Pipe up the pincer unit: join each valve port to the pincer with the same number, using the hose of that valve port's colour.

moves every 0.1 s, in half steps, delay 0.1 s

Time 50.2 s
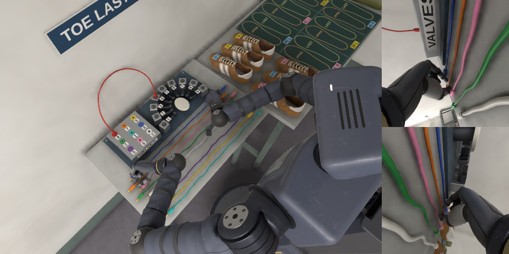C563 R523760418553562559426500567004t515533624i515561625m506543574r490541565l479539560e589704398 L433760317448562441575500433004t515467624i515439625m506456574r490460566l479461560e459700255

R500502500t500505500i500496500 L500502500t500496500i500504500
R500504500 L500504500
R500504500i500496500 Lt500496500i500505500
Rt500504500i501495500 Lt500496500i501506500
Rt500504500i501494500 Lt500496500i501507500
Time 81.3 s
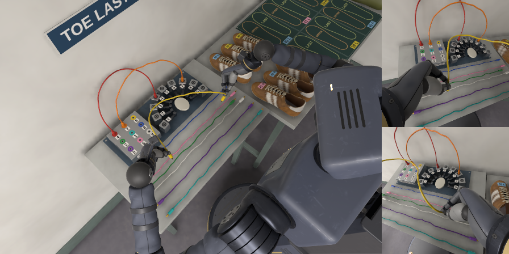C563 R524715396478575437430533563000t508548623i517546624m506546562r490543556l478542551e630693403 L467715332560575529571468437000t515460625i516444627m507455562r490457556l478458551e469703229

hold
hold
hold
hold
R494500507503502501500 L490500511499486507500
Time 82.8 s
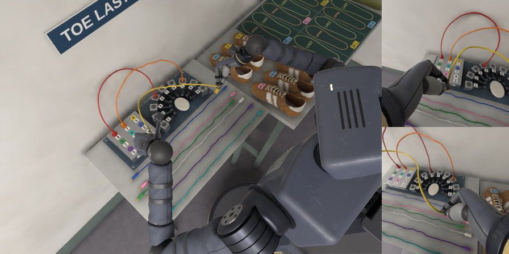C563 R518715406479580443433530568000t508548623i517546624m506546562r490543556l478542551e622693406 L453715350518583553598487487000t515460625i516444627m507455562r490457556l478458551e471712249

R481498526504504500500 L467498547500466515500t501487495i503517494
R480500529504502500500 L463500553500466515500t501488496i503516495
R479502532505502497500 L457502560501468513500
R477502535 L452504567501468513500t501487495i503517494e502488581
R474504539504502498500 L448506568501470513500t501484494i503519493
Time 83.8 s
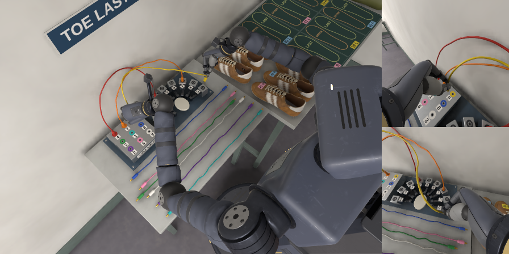C563 R506721425479584450436527572000t508548623i517546624m506546562r490543556l478542551e607693408 L427721383470581550591509541000t515460625i516444627m507455562r490457556l478458551e476709291

R493576510 L486578518501494502500i504522492m500500502e510502513
R498550501 L493554503t501487495i503517494m500501502r500501502l501501502
Lt500485495i502518494m500501502
R502498499 Lt501483494i503518493
L502500499t500485495i502517494
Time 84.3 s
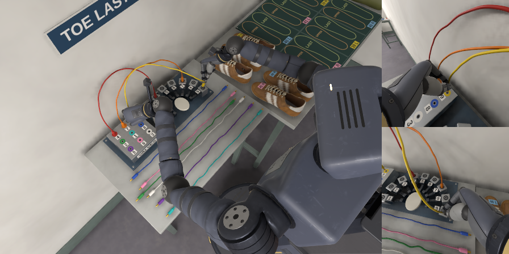C563 R504733427479584451436526572000t508548623i517546624m506546562r490543556l478542551e605697405 L423734387466580549589510545000t516461625i517445627m507456565r490458558l479459553e478708296

R501500502 Lt500487496i501516495m500499499r500499499l500499499
Lt499488496m500499498r500499498
Ll500499498
hold
Lm500500499
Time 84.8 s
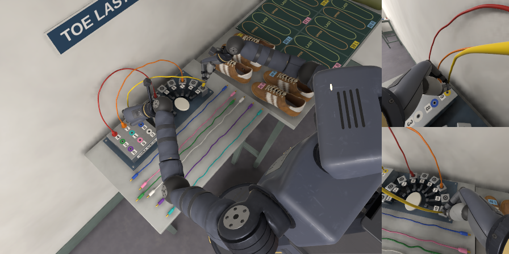C563 R504733427479584451436526572000t508548623i517546624m506546562r490543556l478542551e606697405 L423734387466581549589510545000t515460625i516445626m507455563r490457556l478458551e479708296

hold
hold
hold
hold
hold
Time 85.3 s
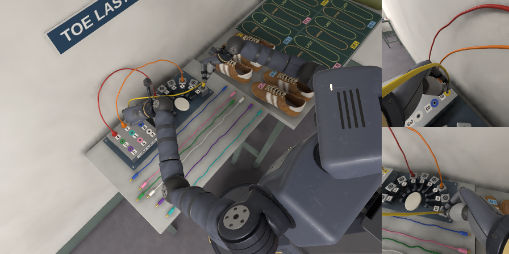C563 R504733427479584451436526572000t508548623i517546624m506546562r490543556l478542551e606697405 L423734387466581549589510545000t515460625i516445626m507455563r490457556l478458551e479708296

hold
R502502499 L501500502
R502506499 L500502504
R503508501 L500502504
R500508500 L501506502
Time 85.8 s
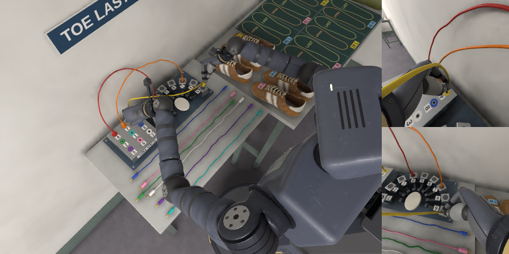C563 R505734427479585451436526572000t508548623i517546624m506546562r490543556l478542551e606697405 L423734388466581549589510545000t515460625i516445626m507455563r490457556l478458551e479708297

R500508500 L500508500
R500508500 L501510497
R498508501 L501508497503500501500
R495506504 L502506495507500501500
R493506508 L500508491512500503500
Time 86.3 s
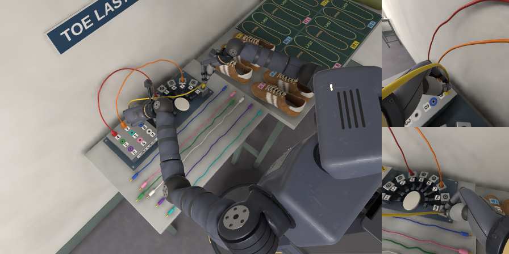C563 R504736427479584451436526572000t508548623i517546624m506546562r490543556l478542551e606698405 L424736388466580550589509545000t515460625i516445626m507455563r490457556l478458551e479709297

R490506507t508508498i502491496 L501510488514500502500
R491506504t508511497i502489495 L501508493509500500500t500489496i502513496
R495506503t508513496i502487494 Lt500490497i502512496m500501502r500501501l501501502
Rt508516494i501486493 L498506501500500500500m500501503r500501503
Rt508518493i502484492 Lm500501504l500501503
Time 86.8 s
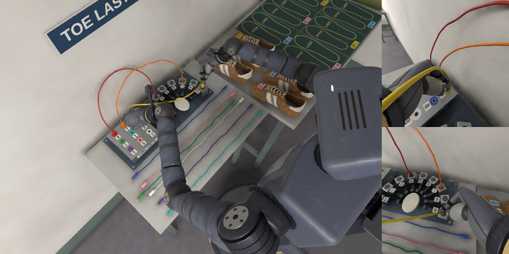C563 R503736428479584451436526572000t508547623i519546624m506545563r490543556l478542551e603698405 L424737386465575556589507546000t516461625i517445626m507456564r490458557l479459552e480712292

Rt509520492i503481490 Lm500500503r500501503
Lm500500503l500501502
R498506501499500498500 Lr500501502
Ll501501501
Lm500500501
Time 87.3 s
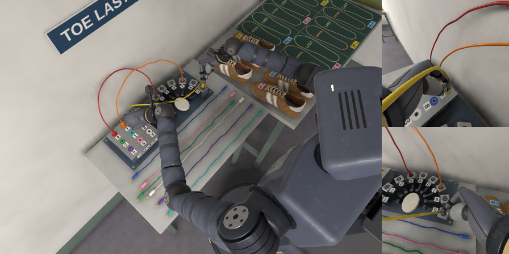C563 R503736429479584451436527572000t508548623i518545624m506546562r490543556l478542551e603698405 L424737386465575557589507546000t516461625i517445626m507456568r490459561l478460555e480712292

hold
hold
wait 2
R498510501506498495500 L498510505488500493500
R496516502510496489500 L497516508476498487500
R494522501511496486500 L495520509471498485500
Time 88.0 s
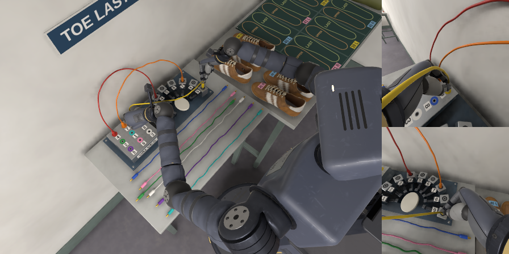C563 R503737429482586453436526573000t508547623i518545623m506546562r490543556l478542551e602697405 L424737386467578553589507546000t516461625i517445626m507456569r490459561l479460555e480711293

R494526501511496486500t509519493i503485492 L494524507471498485500
R493520499507496490500t511516495i502492496m500499501l501500501 L495522504480498490500
Rt509515494r499499501
R498510501t510517494i501497498 L498520496
Rt510518493i501495497
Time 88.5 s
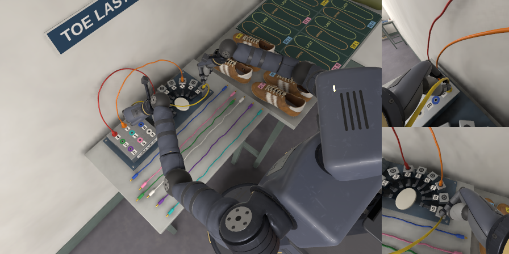C563 R503739429490590458436527572000t507549622i520534619m506546563r490543556l479542551e599696405 L424738387472587540589507546000t516461625i517445626m507456569r490459561l479460555e480705302

Rr500500499
hold
Rr500501499l500500499
Rm501499500
hold
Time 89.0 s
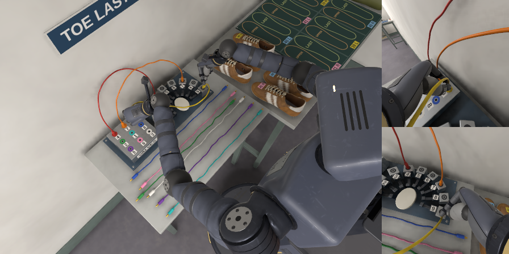C563 R503739429490590458436527572000t507550622i520534618m506546563r490543556l478542551e599697405 L424738387472587540589507546000t516461625i517445626m507456569r490459561l479460555e480706302

hold
Rm500499500
hold
R495516504 L498526496
R492524506 L497534495
R492532506 L497542495
R494540505t510518493 L496550495
R495544503i500500501 L496550500
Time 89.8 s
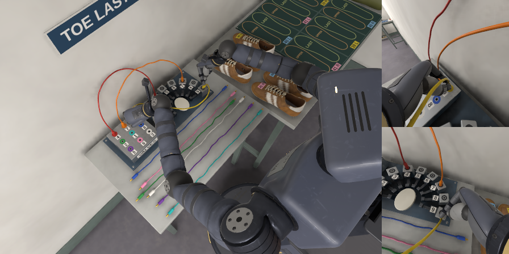C563 R502741429489590458436526572000t507550622i521528614m506546562r490543556l478542551e598697405 L424739386472587541588507546000t516461625i517445626m507456569r490459561l479460555e480706301

R497542504i499505503 L497556499
R498540505501500497500 L497558499
R496536506i499506505 L496554500
R492500506 L496534500
R495468504i500499500 L497512499492500493500
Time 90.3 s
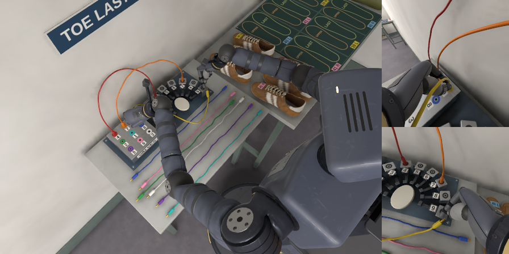C563 R502746429490590458436527572000t507552621i520531617m506547562r490543556l478542551e597699404 L424740386471586541588508546000t517461625i517445626m507456569r490459561l479460555e480707301

R495468503t510515494 L496510500
Rt508491503i497520509m500497505r500498504l501499503 L497510499
Rt507490502m500497508r500498506l501498506 L499512498
Ri498519508m500498509r500498507l501498506
Rm500499507r500499505l500499505
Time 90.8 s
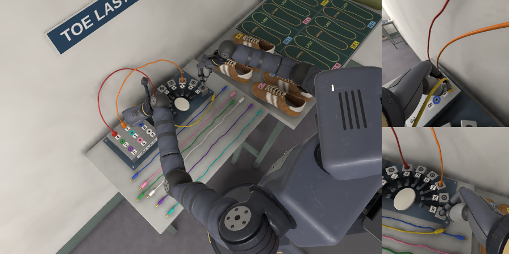C563 R502741429490590458436527573000t507548622i519541622m506544568r490541561l479540555e598697405 L424739386473588539589507546000t517461625i517445626m507456569r490459561l479460555e480706301

Rt506498501i500506503m500500501r500500501l500500501
R496502502t505496502i500508503
R495504503m501500500r500500501l501500500
Rt505498500i501505502m500499500r500499500l501500500
Rt504495501i500507502m500500501
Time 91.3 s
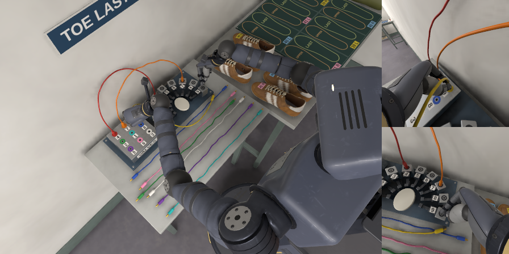C563 R502741429490590458437527573000t508547621i519544623m507544571r490541564l479540557e598697405 L424739386473588539589507546000t517461625i517445626m507456569r490459561l479460555e480706301

Rt504495501i501507502r500500501l500500501
Rt504498501i501505502m500501500r500501500l500500499
R498500501t503497501i501505502l500500499
R498498501t503491502i500510504m500500501r500500501l500500501
R500496500504500505500t503484502i500517504m500499502
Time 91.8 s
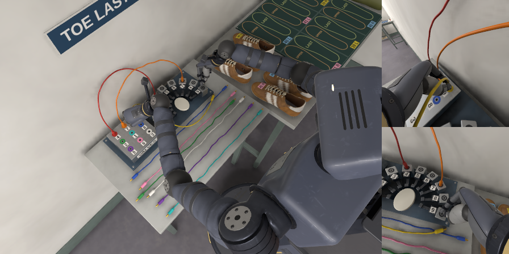C563 R502741429490590458436527572000t509547620i520545623m506544571r490541564l479540557e598697405 L424739386473588539589507546000t517461625i517445626m507456569r490459561l479460555e480706301

R504492498512500516500t502482502i499519503m500500503r500500502
R509490496519498526500t501489501m500500502r500500501l500500501
R510488493521498530500t501496501i498505500e566512489
R512490497515498524500t502500501
R515490508508498512500i498500499
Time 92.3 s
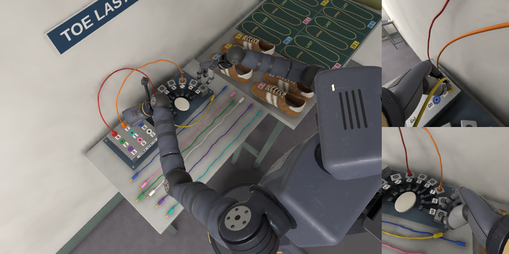C563 R503738429472592472432502574010t512529623i518565627m506544574r490541566l478539559e611700403 L424739386473588539589507546000t517461625i517445626m507456569r490459561l479460555e480706301

R514494516502500504500
R507498510t501501500i498499499
hold
hold
R513486509506498495500t501501501i500498500
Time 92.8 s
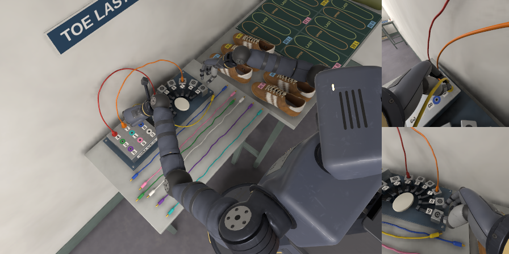C563 R506736431470591472432500574009t514530624i516564626m506544574r490541566l478539559e614699403 L424739386473588539589507546000t517461625i517445626m507456569r490459561l479460555e480706301

R528470518515494491500t501501500i500496499
R525470511522490485500t502508498i501490497m500500498r500500498l501500499
R514484498526490481500t501501500i500498500m500500499r500499500l501500500
R506494489530488479500t501507498i501494498m500500498r500500499l501500499
R504496485531488481500t501513496i502489496m500500497r500500497l500500497
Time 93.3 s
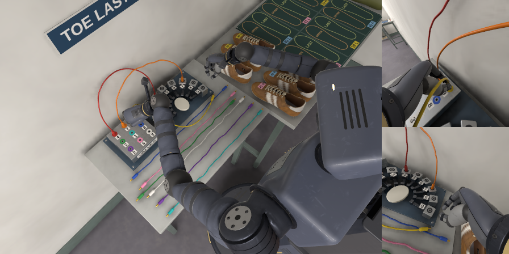C563 R511731432483598488427495569002t515534623i516558625m506544573r490540565l479539559e616695406 L424739386473588539589507546000t517461625i517445626m507456569r490459561l479460555e480706301

R502498481529488482500t500499501i499501501m500500501r500500501l500500501
R501504478528488480500t500501500i500499500m500500501r500500501l500500501
R497508475530488479500t499493502i498508502m500500502r500500502
R495510471531488481500m500500501r500500501l500500501
R496512469531488481500t500495502
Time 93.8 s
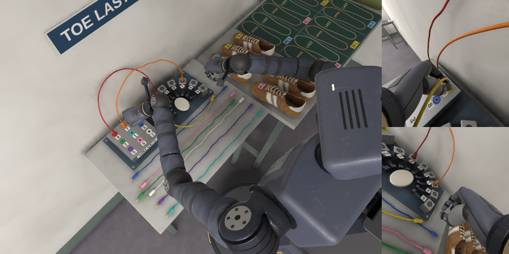C563 R513732427502598519418491556002t515535623i516558625m506544574r490540565l479539559e612695406 L424739386473588539589507546000t517461625i517445626m507456569r490459561l479460555e480706301

R496514469528488480500m500500501
R494518468528488480500
R493520466530488479500
R493524466530488479500
R494526468529488482500e470512492
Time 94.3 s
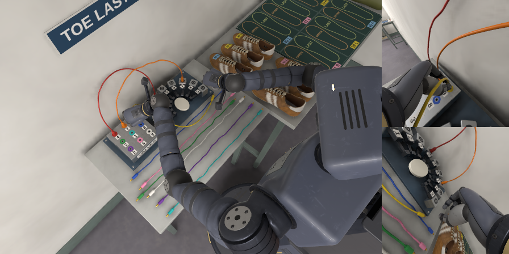C563 R513735419514589543411492545005t515532625i516560625m506544574r490540566l479539559e607698404 L424739386473588539589507546000t517461625i517445626m507456569r490459561l479460555e480706301

R494528468529488482500e470512492 Le496498500
R493528470529488482500
R492530473530490479500
R493534475528490480500
R493550475522490485500
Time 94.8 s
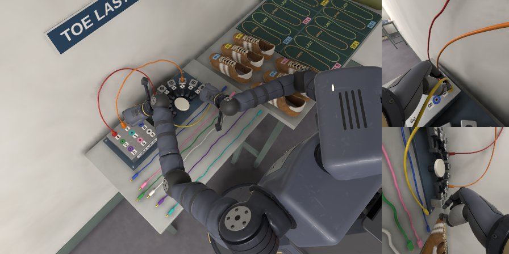C563 R511743411523568570406498533005t515532625i516560625m506544574r490540566l479539559e597703400 L424739386473588539589507546000t517461625i517445626m507456569r490459561l479460555e479706301

R495562476515494491500
R497544484
hold
hold
R498502501
R499504503
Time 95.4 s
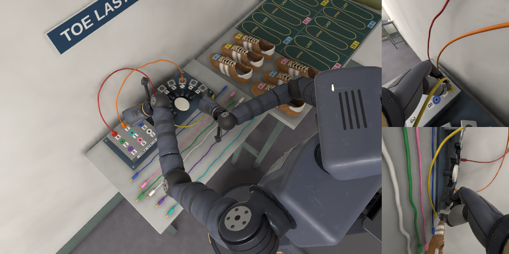C563 R511751408524562575405500530005t515532625i516560625m506544574r490540566l479539559e595707396 L424739386473588539589507546000t517461625i517445626m507456569r490459561l479460555e479706301

R501520513499498498500
R507536523
R507536523e509496505
R504524518
R500512513
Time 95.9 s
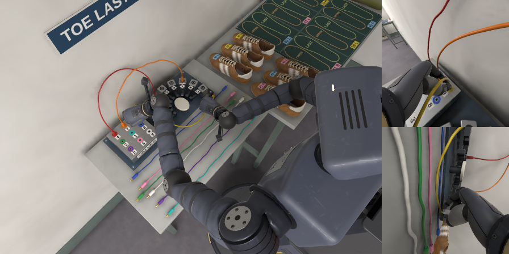C563 R512757412523562575404500530005t515532625i516560625m506544574r490540566l479539559e597707397 L424739386473588539589507546000t517461625i517445626m507456569r490459561l479460555e479706301

R502506508
R500502504
hold
hold
R498504501t500507500i501496501
R498506501
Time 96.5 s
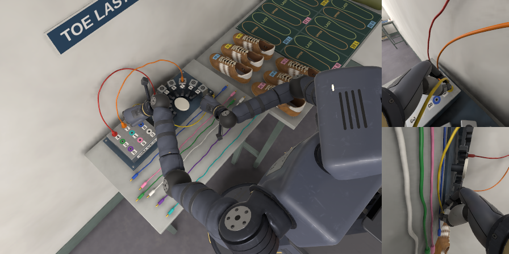C563 R513758413523562575404500530005t515533625i516560625m506544574r490540566l479539559e597706397 L424739386473588539589507546000t517461625i517445626m507456569r490459561l479460555e479706301

Rt500506500i501494500
Rt500506499i501493499
Rt500507500i501493499
Ri501493498
Rt500508499i500497499
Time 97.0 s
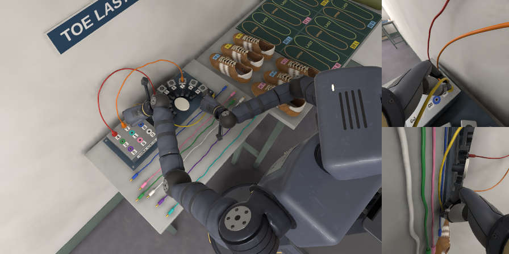C563 R513759413523562575404500530000t515539626i517556627m506544574r490540566l479539559e597707397 L424739386473588539589507546000t517461625i517445626m507456569r490459561l479460555e479706301

Rt500508497i501490497
Rt501516494i503480493m500500497r500500498l500500498
Rt502524490i505472489r500500497
Rt502527489i505472488m500500497r500500497l501500497
Rm500500497r500500497
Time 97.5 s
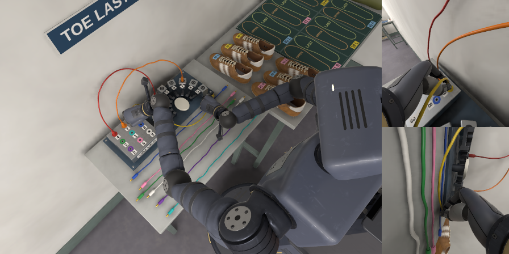C563 R513759413523562575404500530000t515540626i516554626m506544572r490540564l478539558e597707397 L424739386473588539589507546000t517461625i517445626m507456569r490459561l479460555e479706301

Rm500500497r500500497l501501498
Rm500500497r500500497l501501498
R501492502m500500497r500500497l500500498
R511458510494502501500m500500497l500500498
R524426522485506505500m500500497r500501497l500500498
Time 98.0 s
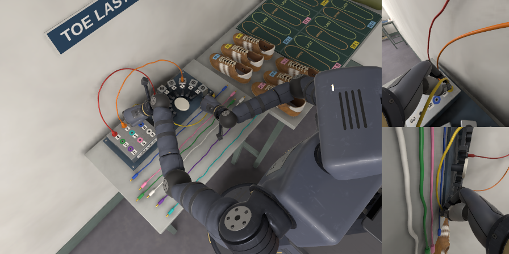C563 R513757414523562575404500530000t516540626i517554626m506544567r490540559l479540554e598706397 L424739386473588539589507546000t517461625i517445626m507456569r490459561l479460555e479706301

R529414533477512508500m500500497l500501498
R530416541473516508500
R528424546469516510500m500501498r499501499l500501499e538452535
R527432549470518512500l500501499e539452531
R526436552471520514500r500501499
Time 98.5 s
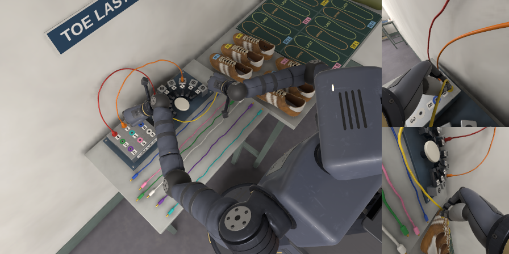C563 R522734424525581552410501543000t516540626i517554626m507545563r490541557l478541552e610694407 L424739386473588539589507546000t517461625i517445626m507456569r490459561l479460555e479706301

R522442552471520514500r500502499
R516450554471522514500
R510454555473522513500
R506460555473522513500
R500468557473522513500
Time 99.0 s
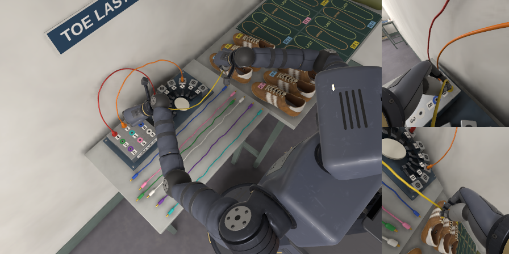C563 R527722436522594527418502558000t516540626i517554626m507545563r490543556l478542551e615687411 L424739386473588539589507546000t517461625i517445626m507456569r490459561l479460555e479706301

R494474558474524510500
R487480557474524510500
R482484555474524510500
R477488550474524510500
R472490544476526509500
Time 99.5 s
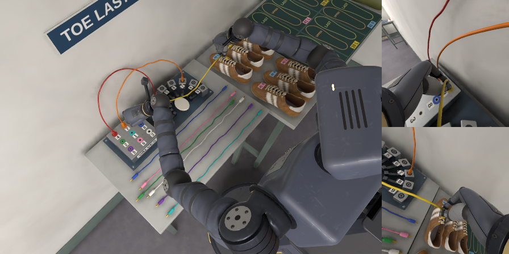C563 R524716450515599498433512573000t516540626i517553626m507545563r490543556l478542551e610684413 L424739386473588539589507546000t517461625i517445626m507456569r490459561l479460555e479706301

R469492539476526511500
R465496529477526513500
R464498521479528512500
R462498513479528512500
R462500504480528514500
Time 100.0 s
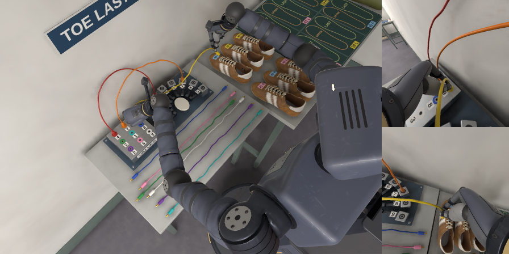C563 R515714457500596474451523584000t516540626i517553626m507545563r490543556l478542551e597682413 L424739386473588539589507546000t517461625i517445626m507456569r490459561l479460555e479706301

R463500497482530513500
R466504489482530513500
R464508475483528517500e495514494
R466514456487526519500
R479520437496522524500
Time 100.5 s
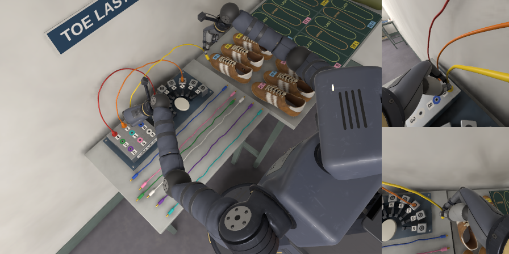C563 R505714452478589460470532590000t516540626i517553626m507545563r490543556l478542551e591684412 L424739386473588539589507546000t517461625i517445626m507456569r490459561l479460555e479706301

R493524428504516527500
R500516452504508518500
hold
hold
R496502502
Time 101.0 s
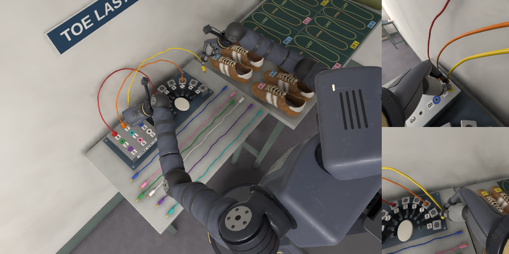C563 R503718441461585464475527593000t516540626i517553626m507545563r490543556l478542551e600694407 L424739386473588539589507546000t517461625i517445626m507456569r490459561l479460555e479706301

hold
hold
hold
hold
R498496492509496509500
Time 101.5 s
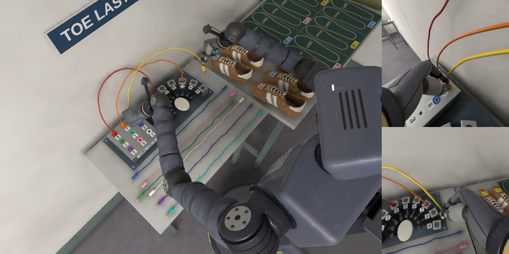C563 R503718441461585464475528593000t516540626i517553626m507545563r490543556l478542551e600694407 L424739386473588539589507546000t517461625i517445626m507456569r490459561l479460555e479706301

R502490481518494520500
R504490476520494524500
R503494474520492524500
R503502468522492523500
R505512463520492524500
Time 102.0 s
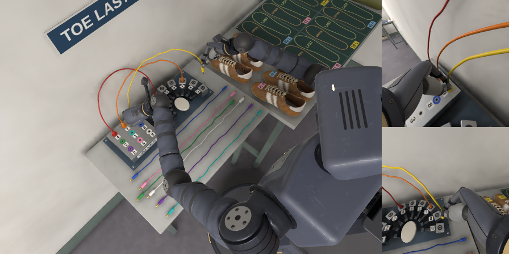C563 R503715436448582475466506594000t516540626i517553626m507545563r490543556l478542551e610699404 L424739386473588539589507546000t517461625i517445626m507456569r490459561l479460555e479706301

R503536463516494519500
R503564472511496515500
R499580483
R497580495
R497552499500500500500
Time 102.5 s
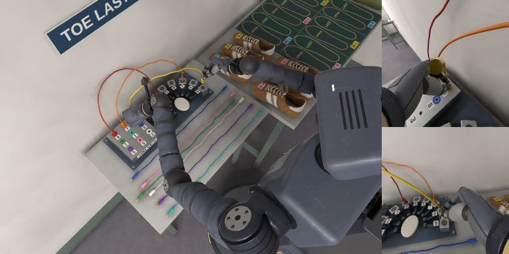C563 R504729428438576482462491592000t516540626i517553626m507545563r490543556l478542551e620707395 L424739386473588539589507546000t517461625i517445626m507456569r490459561l479460555e479706301

hold
hold
hold
hold
hold
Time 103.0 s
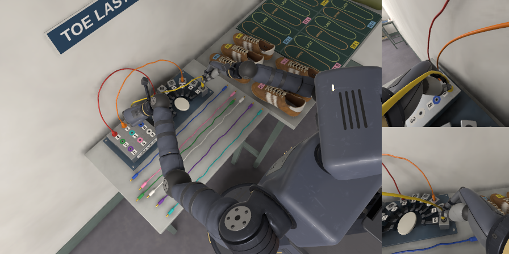C563 R504733428438576482462491592000t516540626i517553626m507545563r490543556l478542551e620710392 L424739386473588539589507546000t517461625i517445626m507456569r490459561l479460555e479706301

hold
R497500504
hold
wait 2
L499510498t499491497i501510497m500500501r500500501l500500501
L499508498t498497498i500504498m500500503r500500502l500500502
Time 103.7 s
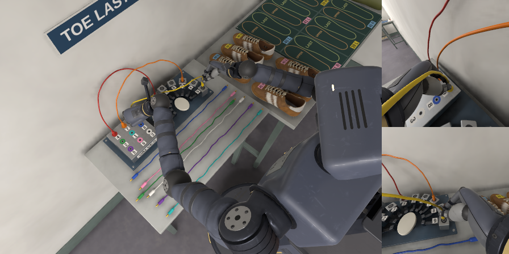C563 R504733428438576482462491592000t516540626i517553626m507545563r490543556l478542551e620709393 L424739386473588539589507546000t517461625i517445626m507456569r490459561l479460555e479706301

L499506498t498504499i499496499m500500504l500500504
L506502493499502498500t499506499i499491500m500500504r500500502l500501503
L522486476502512499500t498506499i499493498r500500502l500500502
L540464464506524499500t499504500
L555460461507532497500i500499500r500500502
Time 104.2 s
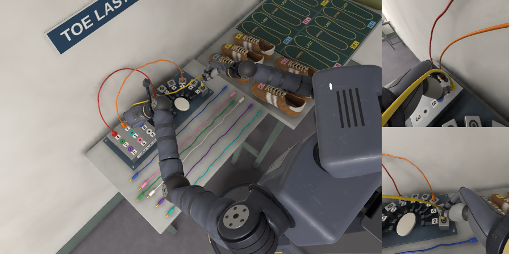C563 R504734429438576481462492592000t516540626i517553626m507545563r490543556l478542551e620709393 L427737383476588541591506540004t515467624i515439625m507456574r490459564l479461559e479708297

L564466468509536496500i500500501e489526424
L575474481510538498500t500499500e494522430
L583480490510538498500e502520442
L594486498509538496500e507518455
L601490504509536496500e512516464
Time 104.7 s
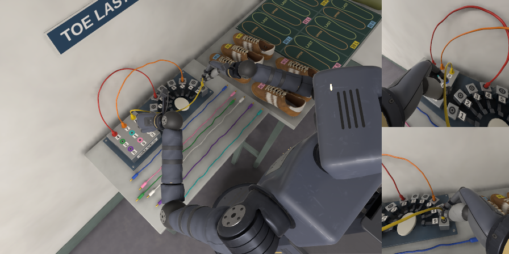C563 R504733429438576482462492592000t516540626i517553626m507545563r490543556l478542551e620709393 L450729378497584555600501505004t515467624i516439626m507456574r490459566l479461560e478716276

L605492508510534498500e515516475
L605496513508532498500e520516486
L603500518505526497500e525516502
L598502521505518497500e529514511
L561502513504510498500
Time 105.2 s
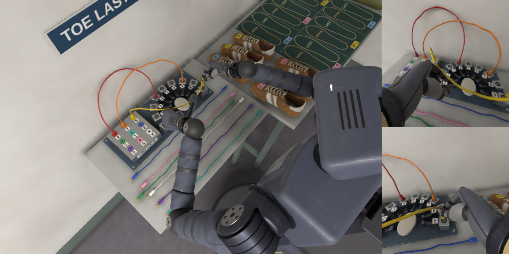C563 R504733429438576482462492592000t516540626i517553626m507545563r490543556l478542551e620709393 L476728381512580559598500480004t515467624i516439626m507456574r490459566l479461560e482720273

L521500503
R499500498 L499500498
hold
hold
hold
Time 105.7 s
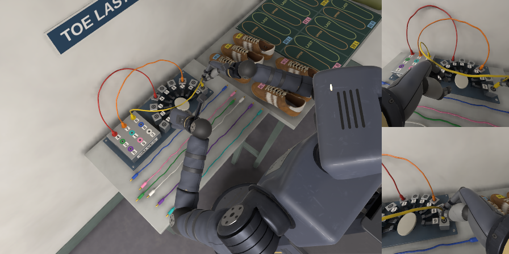C563 R504733428438576482462492592000t516540626i517553626m507545563r490543556l478542551e620709393 L482728382514579559597500477004t515467624i516439626m507456574r490459566l479461560e485721274

R503502501
R503506501
R503508501
R502510499502500499500
R503512496505500502500
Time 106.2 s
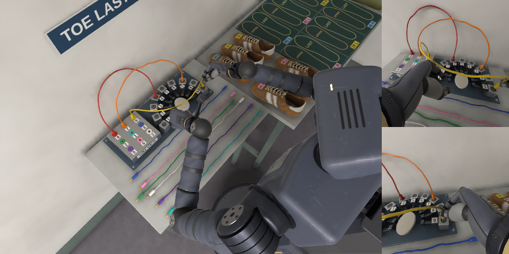C563 R504735429438576482462491592000t516540626i517553626m507545563r490543556l478542551e620710392 L481728382514579559597500477004t515467624i516439626m507456574r490459566l479461560e485721274

R502512495508500503500
R500508496
hold
hold
hold
